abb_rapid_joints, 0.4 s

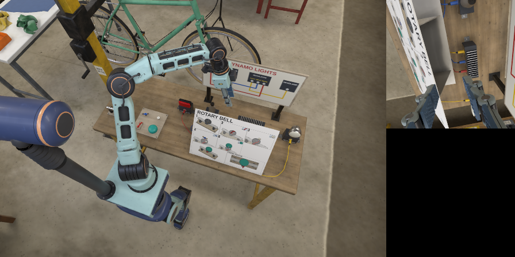R joints -25 34 -80 85 25 75 33, 459 -296 1224, 3 -29 -96, 100 7 1, 44. Torso joints 399. Base. Camera -160 -368 2066, 44 19 -88, 33 -94 -4
MoveAbsJ [-25.1,33.8,-80.4,84.9,24.6,74.6,33.1], vmax, fine, tool0;
g_MoveTo 43.6;
Set_torso [399.0];
Set_base [0.0,0.0,0.0];

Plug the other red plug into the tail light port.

MoveAbsJ [-29.3,43.9,-82.9,87.7,16.6,67.9,34.8], vmax, fine, tool0;
g_MoveTo 26.6;
Set_base [0.1,0.0,0.0];
